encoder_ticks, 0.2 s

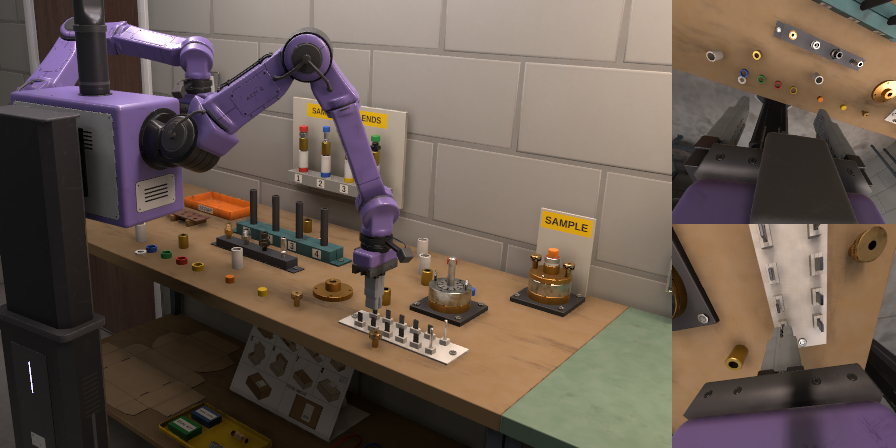R joints 155 41 -47 114 -8 -24 -121, 271 -561 41, 0 0 -100, -99 15 0, 2. L joints 129 21 78 110 95 98 -127, 359 -4 307, 0 0 -100, 0 -100 0, 94. Torso joints 779. Base. Camera -957 -1215 646, 81 50 -30, 53 -85 2
3811,2509,1508,3341,1952,1778,674,2,3514,2289,2941,3302,3130,3168,598,94,779,0,0,2048

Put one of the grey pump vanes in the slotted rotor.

3816,2506,1505,3342,1954,1773,675,0,3514,2289,2941,3301,3130,3168,598,94,779,0,0,2048
